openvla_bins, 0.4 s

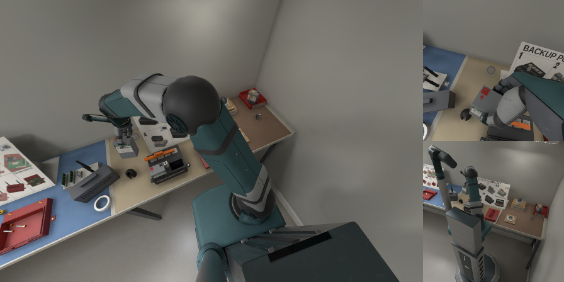R -399 4 644, -24 86 45, -14 -50 86, 43, tips 15 18 124, 21 75 125, 4 77 125. Base. Camera 1570, 0 -55 -84

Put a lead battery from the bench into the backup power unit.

187 137 121 144 111 102 74 128 128 128 128 128 128 128 128 128 128 128 128
